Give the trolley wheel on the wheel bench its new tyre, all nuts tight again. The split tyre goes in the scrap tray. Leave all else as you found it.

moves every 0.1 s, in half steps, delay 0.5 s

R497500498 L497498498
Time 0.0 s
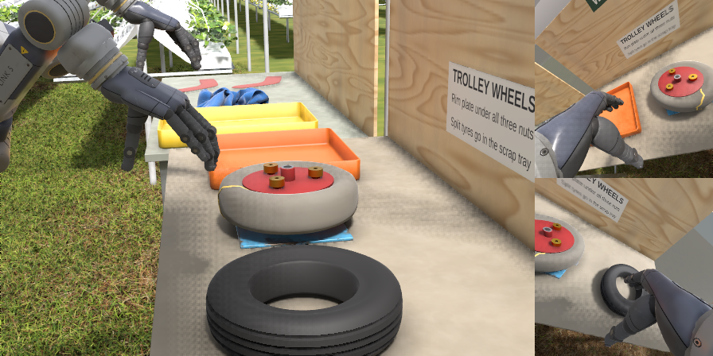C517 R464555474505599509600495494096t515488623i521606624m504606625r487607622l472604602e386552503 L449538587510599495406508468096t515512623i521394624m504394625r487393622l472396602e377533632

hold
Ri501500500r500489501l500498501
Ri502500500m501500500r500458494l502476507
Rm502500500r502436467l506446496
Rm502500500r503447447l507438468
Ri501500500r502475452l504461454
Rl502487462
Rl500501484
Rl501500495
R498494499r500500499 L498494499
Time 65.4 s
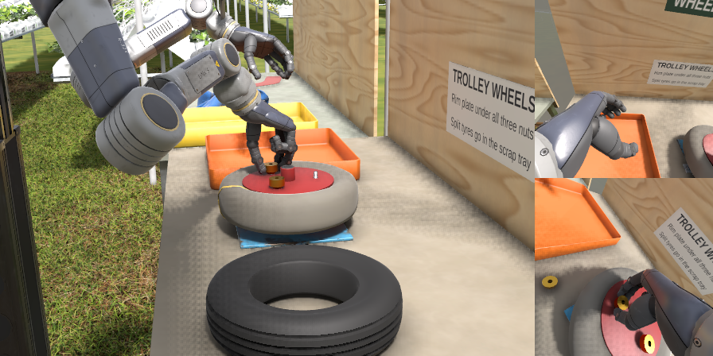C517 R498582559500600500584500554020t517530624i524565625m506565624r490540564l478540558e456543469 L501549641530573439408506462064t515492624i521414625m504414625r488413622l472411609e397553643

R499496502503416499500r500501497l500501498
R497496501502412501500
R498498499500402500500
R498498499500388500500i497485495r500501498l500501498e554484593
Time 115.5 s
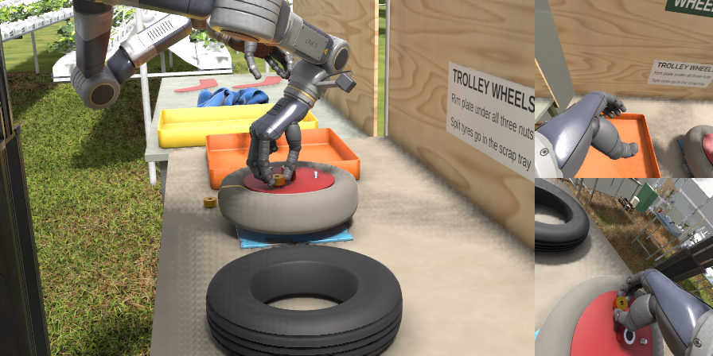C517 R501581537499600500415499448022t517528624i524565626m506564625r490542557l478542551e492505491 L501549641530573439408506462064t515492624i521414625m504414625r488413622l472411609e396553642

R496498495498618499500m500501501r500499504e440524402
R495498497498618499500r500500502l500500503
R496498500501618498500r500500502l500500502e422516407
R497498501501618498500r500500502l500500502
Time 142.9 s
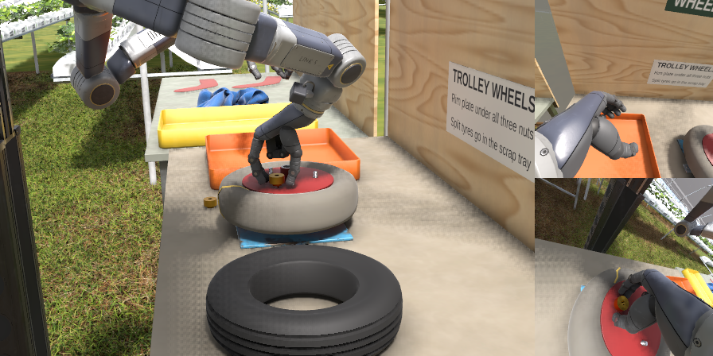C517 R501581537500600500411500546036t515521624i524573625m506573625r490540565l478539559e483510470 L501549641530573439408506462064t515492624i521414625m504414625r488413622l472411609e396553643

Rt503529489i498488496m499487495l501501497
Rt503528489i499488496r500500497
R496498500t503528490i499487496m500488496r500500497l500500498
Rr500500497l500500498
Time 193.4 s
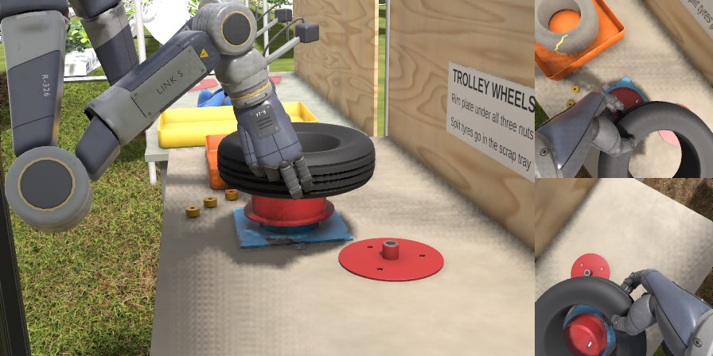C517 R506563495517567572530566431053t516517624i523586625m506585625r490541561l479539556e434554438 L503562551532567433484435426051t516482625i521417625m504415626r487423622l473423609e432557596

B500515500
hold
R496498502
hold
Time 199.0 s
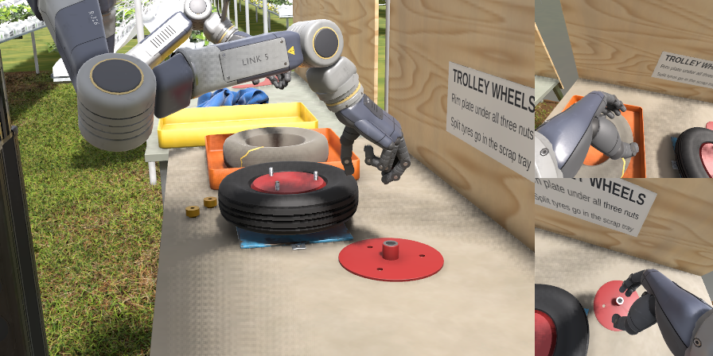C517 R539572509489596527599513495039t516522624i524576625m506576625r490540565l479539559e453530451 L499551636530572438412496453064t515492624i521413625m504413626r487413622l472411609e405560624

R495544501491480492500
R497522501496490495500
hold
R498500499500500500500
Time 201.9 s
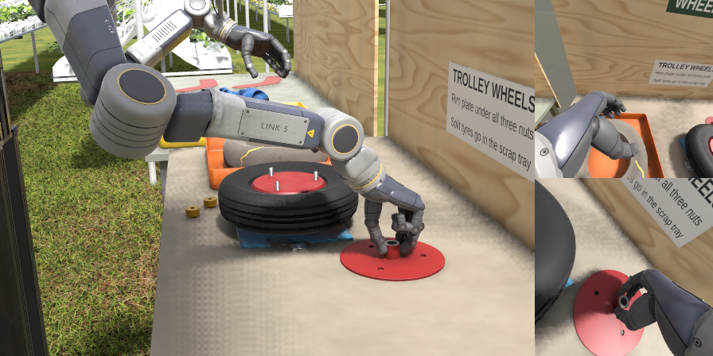C517 R546603505500600500590499544018t516533623i523566625m505564624r491540560l479540555e456534457 L499548643530573439408506462065t515493624i521413625m504413626r487413622l472411609e405558633

R493400503500498500500e510464476
R488404509500496500500e510464480
R472420528r500501499e505472484
R454438547500496500500
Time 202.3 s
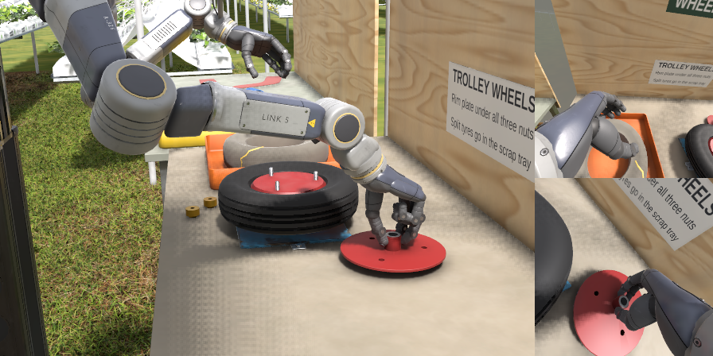C517 R547597505500600500590500544017t516533623i525565625m505564624r491541558l479541552e456532456 L499548643530573439408506462065t515493624i521413625m504413626r487413622l472411609e405558633

R439464559
R433484565500498500500
R430496570500498500500
R430498570500496500500e502516515
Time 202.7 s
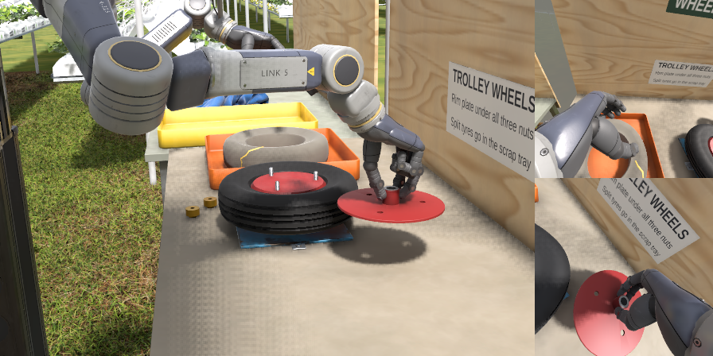C517 R545577507500600500589500546017t515533623i525565625m504564624r490542557l478542551e457525451 L499548643530573439408506462065t515493624i521413625m504413626r487413622l472411609e405558633

R431498569e506516517
R431498569502496501500e507520523
R430498570e511522528
R431500569499498502500e514522531
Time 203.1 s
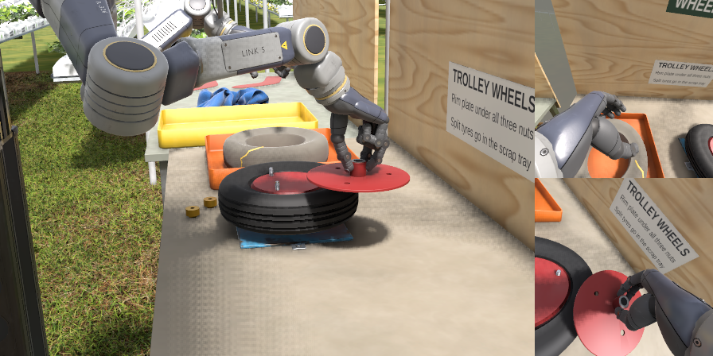C517 R534571518500600500588500547017t515533623i525565624m504564624r490542556l478542551e456525450 L499548643530573439408506462065t515493624i521413625m504413626r487413622l472411609e405558633

R438506561499496502500e513522533
R447514550e506522529
R469520528e500518516
R488520509e494510506
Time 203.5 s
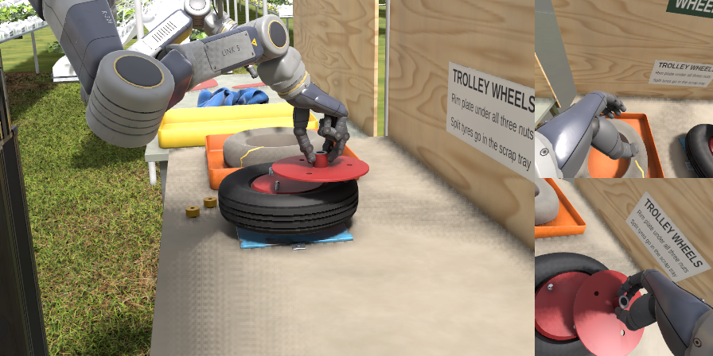C517 R518571536500600500587500550017t515533623i525565624m504564624r490542556l478542551e456530453 L499548643530573439408506462065t515493624i521413625m504413626r487413622l472411609e405558633

R498514499e496504500 L497498498
Re498502499
hold
hold
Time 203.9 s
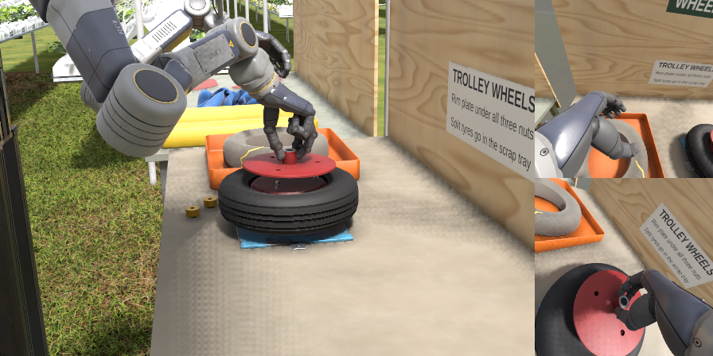C517 R506573548499600500586501551017t515533623i525565624m504564624r490542556l478542551e458535460 L499548643530573439408506462065t515493624i521413625m504413626r487413622l472411609e405558633

R499496497501498498500
R502498497
R501502498
R499504497
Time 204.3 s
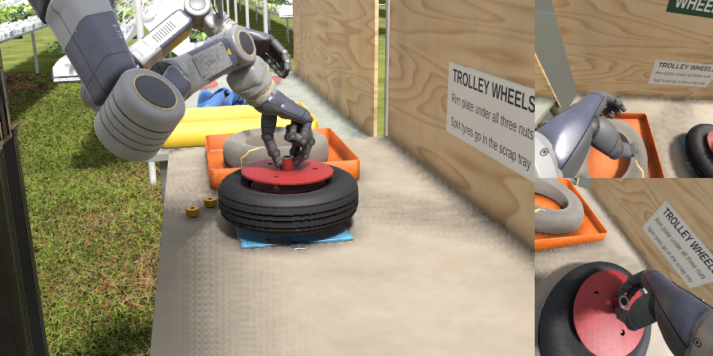C517 R506576548499600500586501551017t515533623i525565624m504564624r490542556l478542551e457536461 L499548643530573439408506462065t515493624i521413625m504413626r487413622l472411609e405558632

R497508498
R498512499
R497516501
R497518501
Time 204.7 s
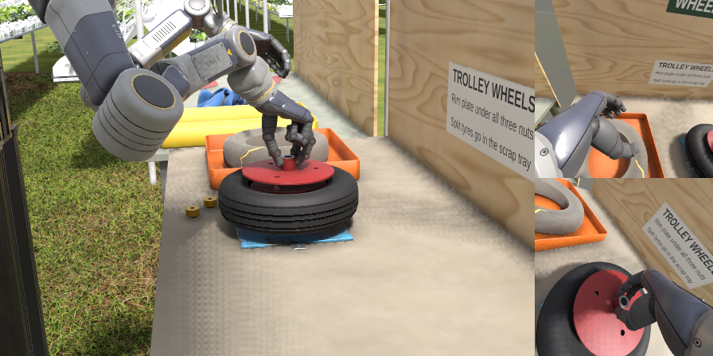C517 R506576548500600500585500552017t515533623i525565624m504564624r490542556l478542551e457536460 L499548643530573439408506462065t515493624i521413625m504413626r487413622l472411609e405558633

R498510499i496480493m501483492r500501500
hold
R498500499
hold
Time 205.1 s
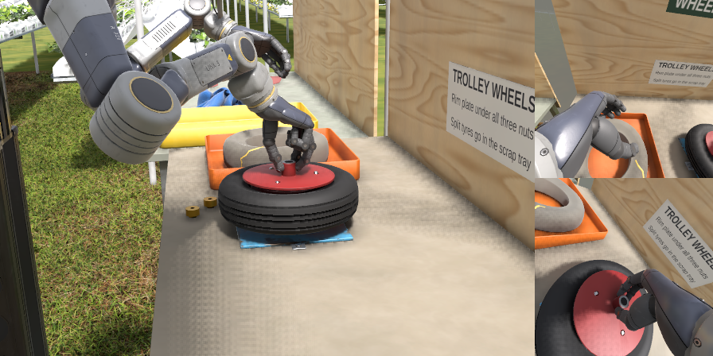C517 R506579548500600500585500552017t515533623i525565624m504564624r490542556l478542551e456537461 L499548643530573439408506462065t515493624i521413625m504413626r487413622l472411609e405558633

Rt502527489i497485495m500487495
R498500499499502502500t501509497i499495498m500496498
R498500499499506502500t500499500i500501500m500501500
R498498499500508500500t500498500i500502500m500502500
R497494498t500497500i500503500m500503500
R497480498500490500500t500497500i500504500m500504500
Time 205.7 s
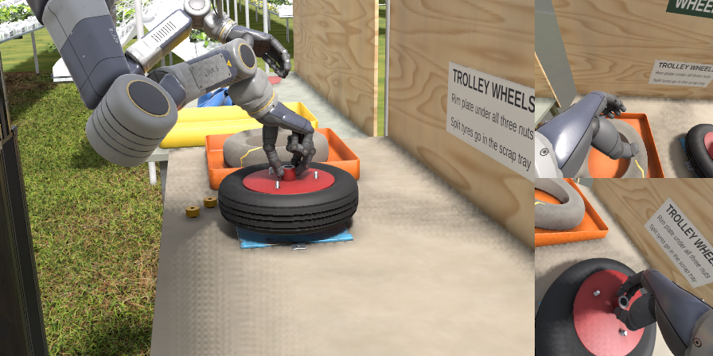C517 R506581548500600500585499552017t515532623i525565625m505564624r490543556l478542551e455538461 L499548643530573439408506462065t515493624i521413625m504413626r487413622l472411609e405558633

R495466501500474500500t500487500i499512500m500512500r500498503l500498504e524464479
R480462514501454498500t500488501i499510501m501511501r500497504l500499503e532448473
R460466528501436498500i499506501m501507501r500499505l501498506
R439478540500426500500r500499503l500499503
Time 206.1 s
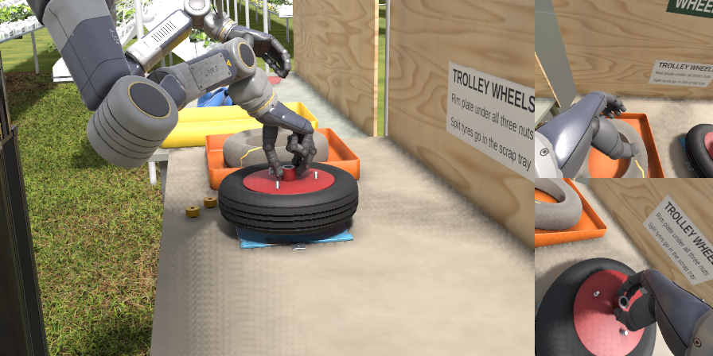C517 R506581548500600500587500549020t515530623i525566625m505565624r490543556l478542551e455539462 L499548643530573439408506462065t515493624i521413625m504413626r487413622l472411609e405558633

R424490553500422500500m500499500
R419498559500422500500r500500502l500500502
R419500559500422500500r500500502
R419500559500422500500
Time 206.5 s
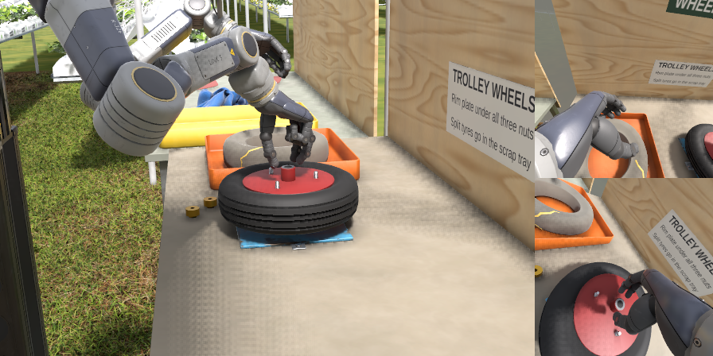C517 R504575549501600500576500564041t515520624i524576625m505576625r490541559l478540553e459532458 L499548643530573439408506462065t515493624i521413625m504413626r487413622l472411609e405558633

R421502555500422500500r500500502l500500502
R428512550500422500500r500500502
R438524542500422500500r500500502
R454544531501422503500l501500501
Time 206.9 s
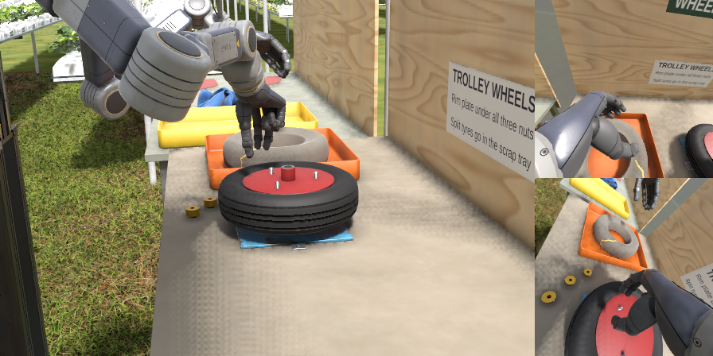C517 R492572559501600500536500593046t515516624i524577626m506578625r490540562l478539556e468522458 L499548643530573439408506462065t515493624i521413625m504413626r487413622l472411609e405558633

R472562520502422501500r500500501
R486576508500426500500e509522575
R496578500500432500500e505518570
R498562496501448498500e500516556
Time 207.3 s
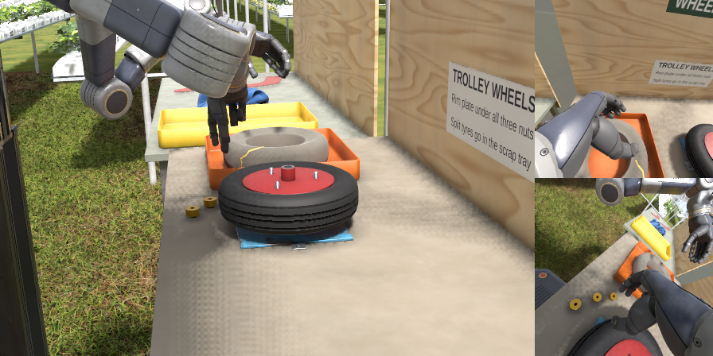C517 R473574573501600500471501596046t515516624i524577626m506577625r490540564l478539559e480519472 L499548643530573439408506462065t515493624i521413625m504413626r487413622l472411609e405558633

R498540499501466498500e499510537
R499520497500484500500e499504521
hold
hold
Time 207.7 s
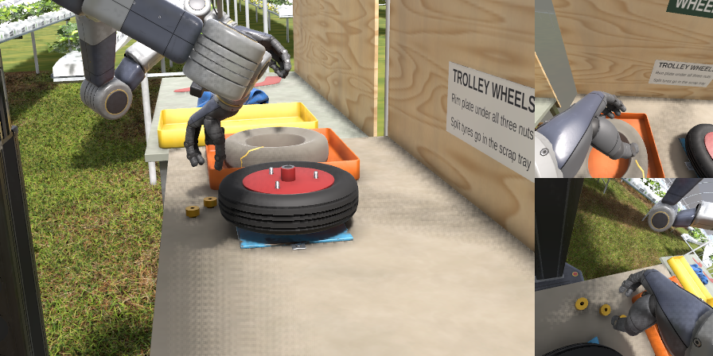C517 R467586578500600499423501564046t515516624i524577626m506577625r490540566l479539560e484523489 L499548644530573439408506462065t515493624i521413625m504413626r487413622l472411609e405558633

R498498499501500498500
R498502499t500503500i500497499m500497500
R498516499t500508499i499495499m500496499r500500499l500500499
R498532499t500503500i500496500m500497500r499500500l500499500
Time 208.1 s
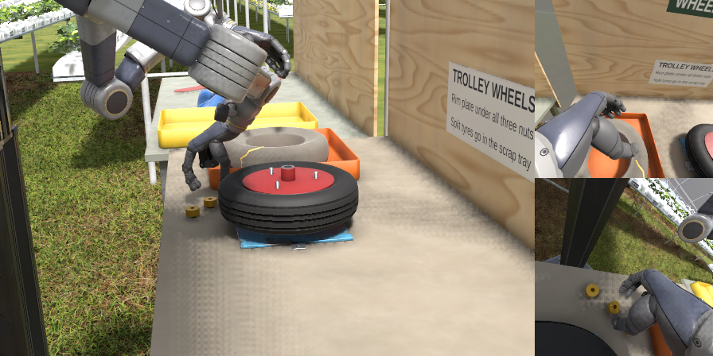C517 R466596578500600500408500540046t515516624i524577626m506577625r490540566l479539560e484526498 L499548644530573439408506462065t515493624i521413625m504413626r487413622l472411609e405558633

R498536499t500504500i500498500m500498500r499500500
R500534500t501511498i500494499m500494499r500500498l500500498
R501520498t500505500i500493500m500494500r501500500l500501500
Rt500504500m500494500
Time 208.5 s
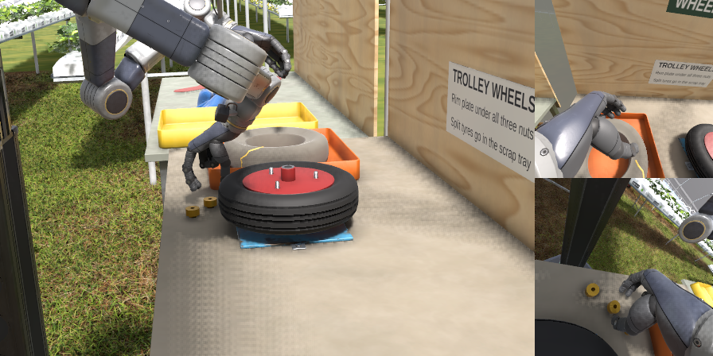C517 R467597578501600500408501540045t515517624i524577626m506577625r490540566l479539560e484526498 L499548644530573439408506462065t515493624i521413625m504413626r487413622l472411609e405558632

Rt500507499i499496499m500496499r500501500l501500500
R497498498t502521494i499490497m500490497r500500497l500500497
Rt503528490i498486496m500487495l501500497
Rr500500497
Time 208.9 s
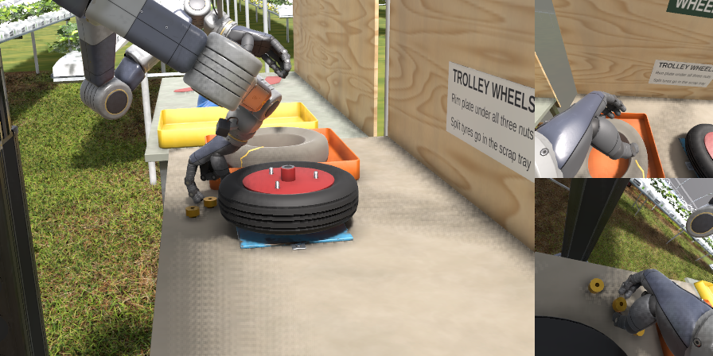C517 R467604578501600500408501540034t515523624i524572625m506572625r490540565l479539559e481529499 L499548644530573439408506462065t515493624i521413625m504413626r487413622l472411609e405558632

Ri498485496m499486495r500500497l501501498
Rt502525490i498485495l500500498
Rr500500497l500500498
Rt503526490r500500497l500500498
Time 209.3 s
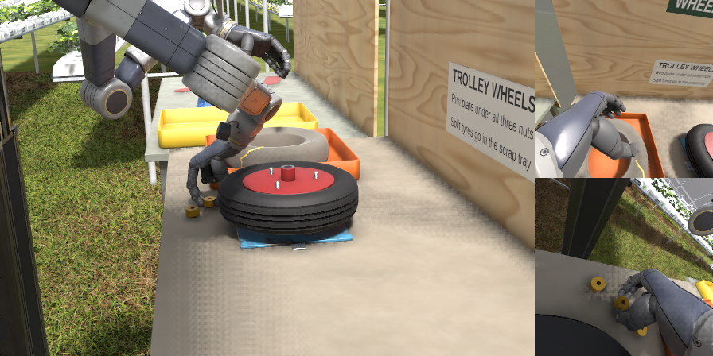C517 R467605578501600500408501540023t515529623i523566625m506567624r490541565l479539559e481529499 L499548644530573439408506462065t515493624i521413625m504413626r487413622l472411609e405558632

hold
Rr499501498l500501498
R499500497
hold
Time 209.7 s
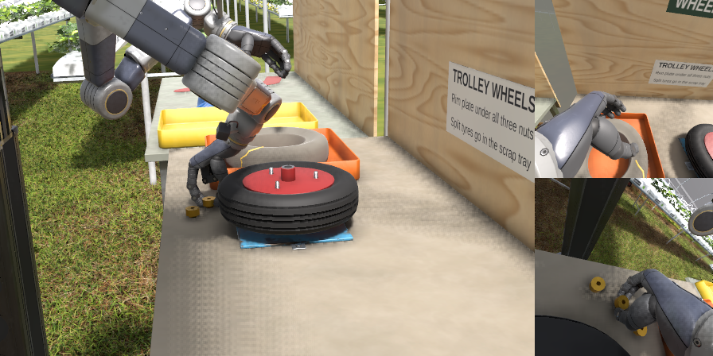C517 R467605578501600500408501540019t515531623i524565625m505565624r491540561l479540555e481530499 L499548644530573439408506462065t515493624i521413625m504413626r487413622l472411609e405558632

Rr500501499l500501499
hold
hold
R498484496500498500500r500501499l500500499
R498464496502494501500e514480497
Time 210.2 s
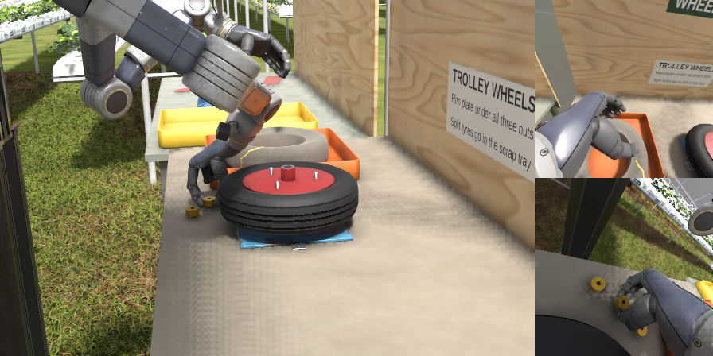C517 R467605578501600500408501540019t515531623i524565625m505565624r490541557l478541552e481530499 L499548644530573439408506462065t515493624i521413625m504413626r487413622l472411609e405558632

R499438497502488501500
R498416499500480500500
R501400498500474500500e528450512
R507398492500472500500e528444512
R532414477500468500500
R560436461498466499500
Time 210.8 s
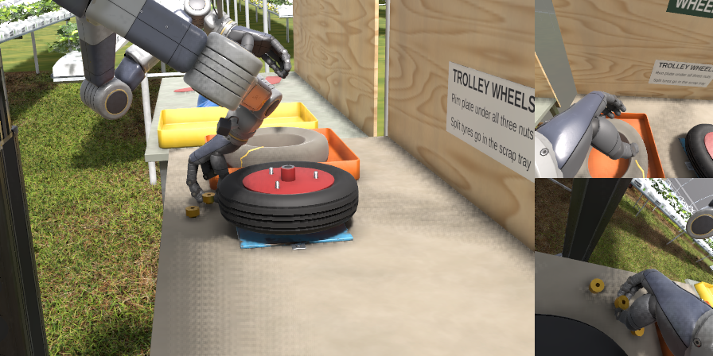C517 R467603578501600500408501539019t515531623i524565625m505565624r490542556l478542551e482528499 L499548644530573439408506462065t515493624i521413625m504413626r487413622l472411609e405558632

R578464451500468500500
R588488445500472500500e508476498
R588500445497474501500e509474505
R581500450498476499500e508476510
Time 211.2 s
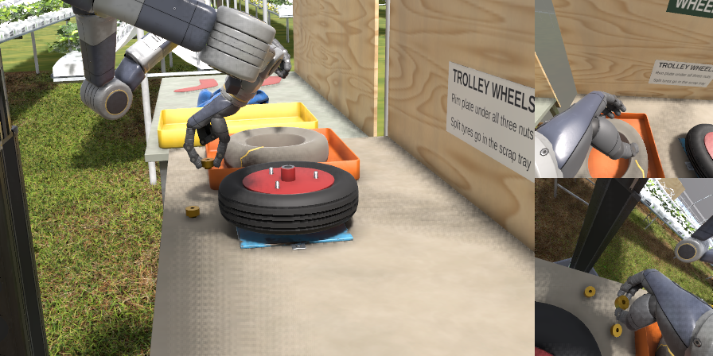C517 R468581577501600501402500521019t515531623i524565625m505565624r490543556l478542551e488517500 L499548644530573439408506462065t515493624i521413625m504413626r487413622l472411609e405558633

R562500462500482500500
R540500472498488499500
R518498485499492497500
hold
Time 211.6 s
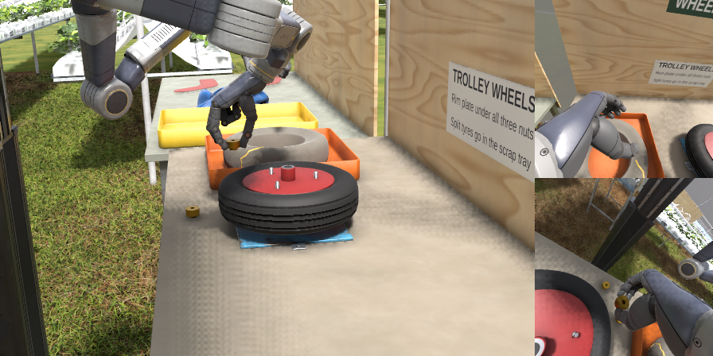C517 R484572568500600501400501497019t515531623i524565625m505565624r490543556l478542551e491510500 L499548644530573439408506462065t515493624i521413625m504413626r487413622l472411609e405558633

hold
R498500499
R498502499
R500514500499502502500
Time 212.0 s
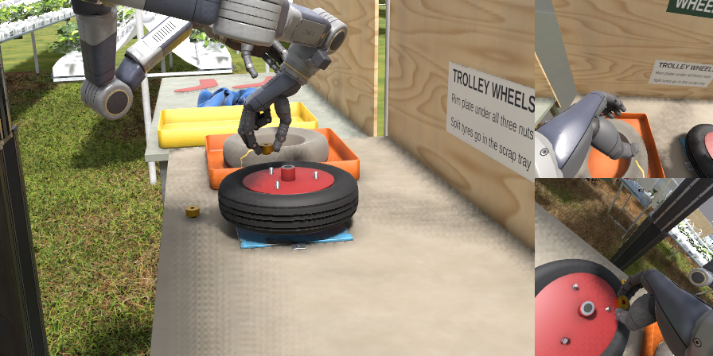C517 R497573560500600501401500484019t515531623i524565625m505565624r490543556l478542551e492507501 L499548644530573439408506462065t515493624i521413625m504413626r487413622l472411609e405558633

R500526500
R500526500
R498520499
R498516499
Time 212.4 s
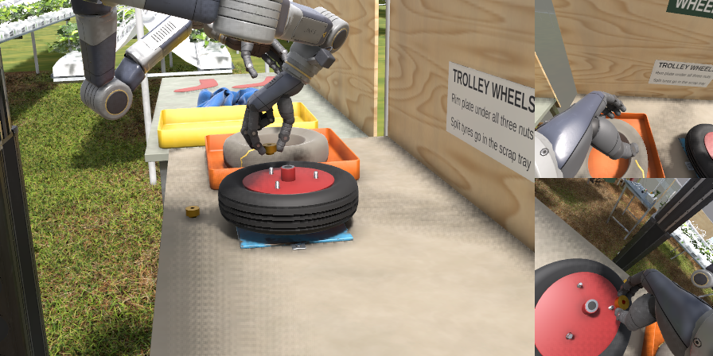C517 R499572559501600501402501482019t515531623i524565625m505565624r490543556l478542551e492506501 L499548644530573439408506462065t515493624i521413625m504413626r487413622l472411609e405558633

R499514497
R498514496
R497514498500504500500
R496506500500524500500e499502486
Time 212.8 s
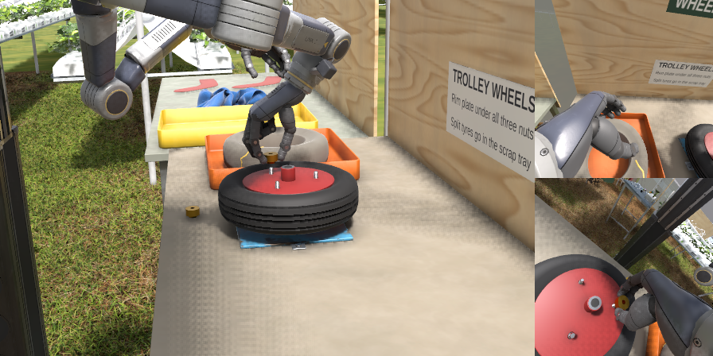C517 R499577559500600500402500483019t515531623i524565625m505565624r490543556l478542551e491509503 L499548644530573439408506462065t515493624i521413625m504413626r487413622l472411609e405558633

R496498500501548498500
R496498500501580498500
R496498500500606500500e474528399
R496498500500618500500
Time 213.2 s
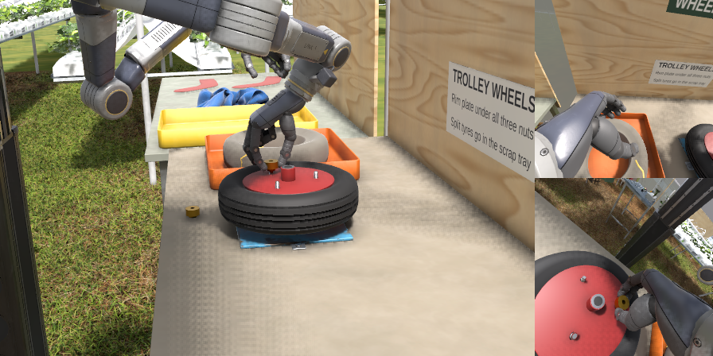C517 R499581559500600500401500483019t515531623i524565625m505565624r490543556l478542551e491511504 L499548644530573439408506462065t515493624i521413625m504413626r487413622l472411609e405558633

R496498500500618500500e451528390
R495496501503612499500
R496496502503606499500t505527489m501489495e453510419
R496496502500598500500
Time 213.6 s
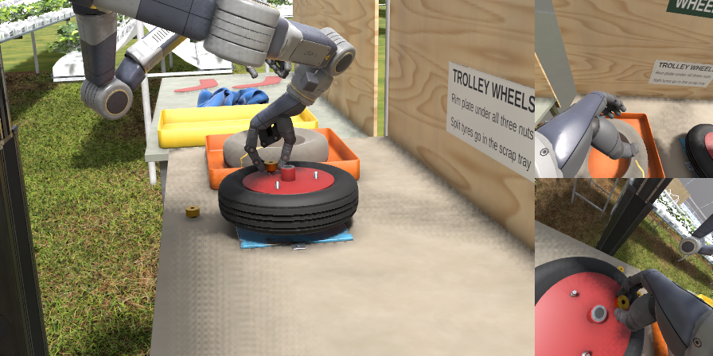C517 R499581559500600499404501529019t515531623i524565625m505564624r490543556l478542551e489513494 L499548643530573439408506462065t515493624i521413625m504413626r487413622l472411609e405558633

R496496502500586500500e465508456
R498496503500580500500e461530472
R499496502500580500500
R497498501501582498500e457556502
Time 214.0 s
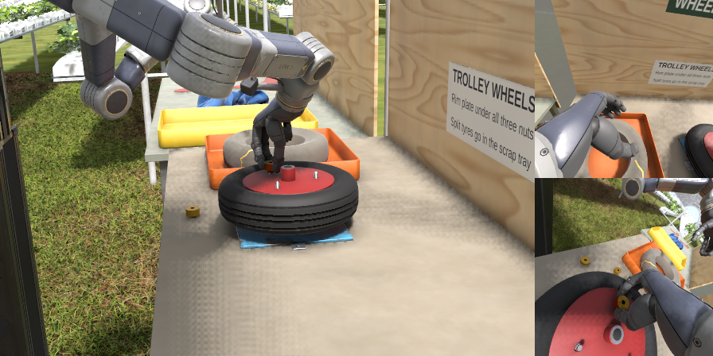C517 R499581559500600499459501591019t515530624i524564625m505564624r490543556l478542551e479519471 L499548643530573439408506462065t515493624i521413625m504413626r487413622l472411609e405558632

R498498499499582497500
R498498499498590499500
R496500500498602499500
R496500500498612499500
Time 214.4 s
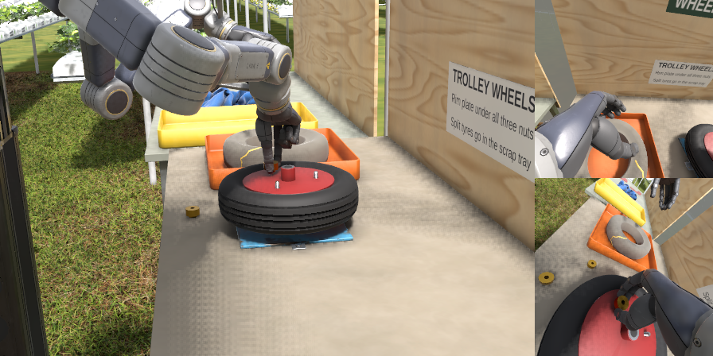C517 R499581559499600499523501597019t515530624i524564625m506564624r490543556l478542551e471522461 L499548643530573439408506462065t515493624i521413625m504413626r487413622l472411609e405558633

R497500501498618499500t505526490e481566614
R497502501497604498500t502513496i498494498m500494498
R497502501497578498500t501500500i500501500m500500501
R498500499497532501500t500498500i500502500m500501500
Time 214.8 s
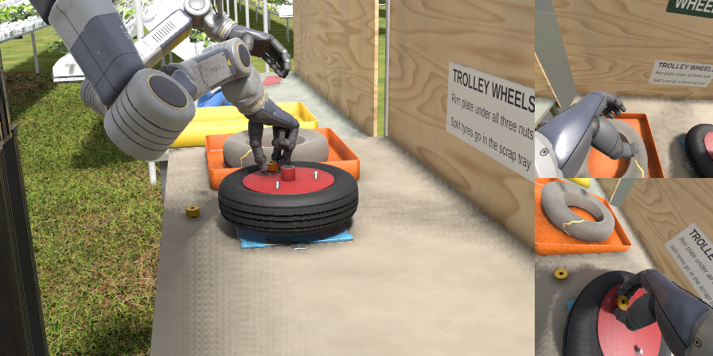C517 R498581559499600500577501563019t515530623i524564625m506564624r490543556l478542551e460537464 L499548643530573439408506462065t515493624i521413625m504413626r487413622l472411609e405558633

R497500498497482501500t501497500i500503500m500502500e500496484
R498502496497438501500t501497500i500504500m500503499e495486439
R499500495498406499500t501493500i500506500m500506499r500499502l500499502e499470408
R499498495498392499500t500494500i500504500m500506500r500499504l500499503
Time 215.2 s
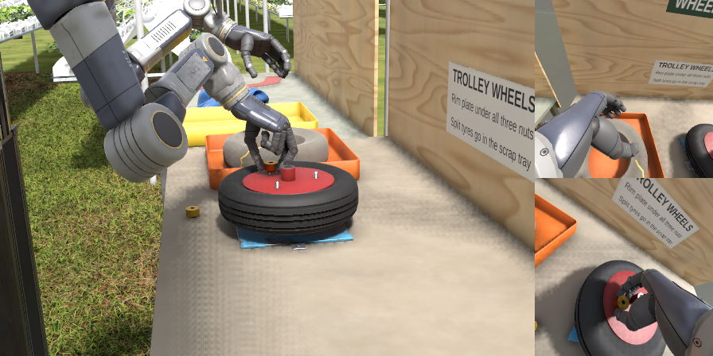C517 R498581559500600501600500497019t514530623i524564625m506565624r490543556l478542551e454551485 L499548643530573439408506462065t515493624i521413625m504413626r487413622l472411609e405558633

R500498496500390500500t500496501m500503501r500497505l501497504e535426402
R504498498500394500500r500499506l501499505
R503498499500404500500
R500498500500410500500r500500504l500500503
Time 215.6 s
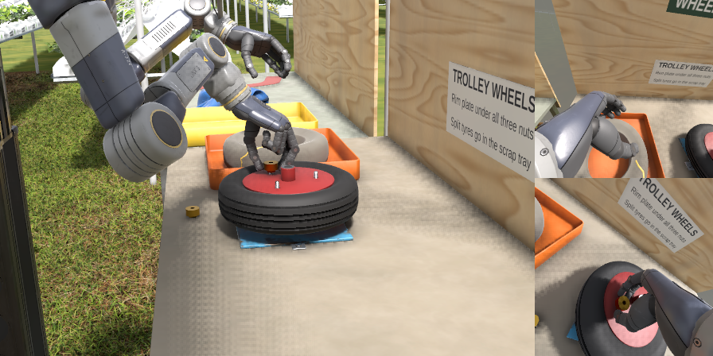C517 R498581559499600500599500512027t515527624i524569625m506568625r490542556l478542551e454551484 L499548644530573439408506462065t515493624i521413625m504413626r487413622l472411609e405558633

R500498500500414500500
R500498500500418500500r500500502l500500502e546450513
R499498502502418501500
R499498502502412501500r500500501
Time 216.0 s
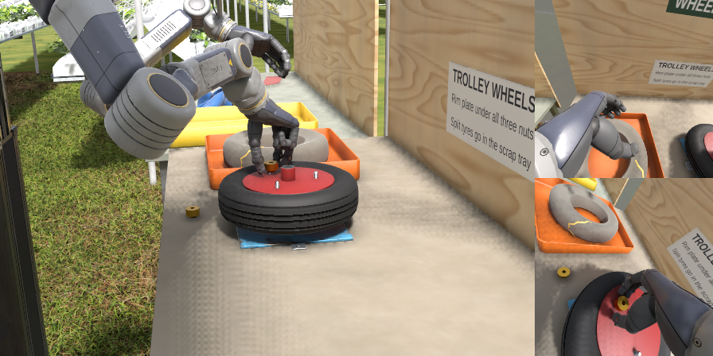C517 R499581559500600499560500580036t515521624i524572625m506573625r490540562l478539556e460536464 L499548643530573439408506462065t515493624i521413625m504413626r487413622l472411609e405558633

R498500499500402500500l501500501
R498500499500394500500
R498500499502388501500e554476597
R500500500500384500500t500506500i500495501m500493500
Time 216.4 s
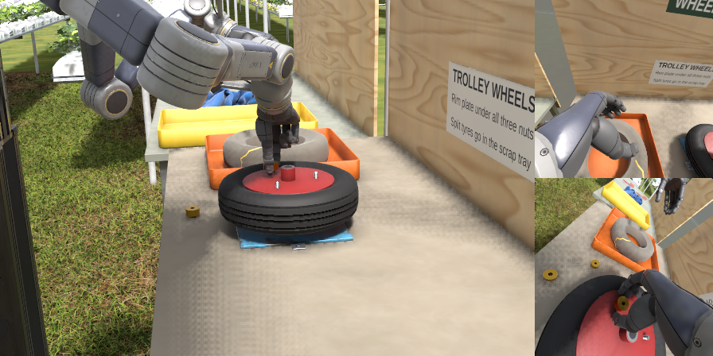C517 R498581559500600499501501600035t515522625i524572625m506572625r490540565l478539559e472520461 L499548643530573439408506462065t515493624i521413625m504413626r487413622l472411609e405558633

R500498500500380500500i500490501m500489500
R497500501500390500500t500506500m500494500e530470611
R497500498500416500500t500505500m500495500
R500500496498454499500t500504499i499496499m500498499
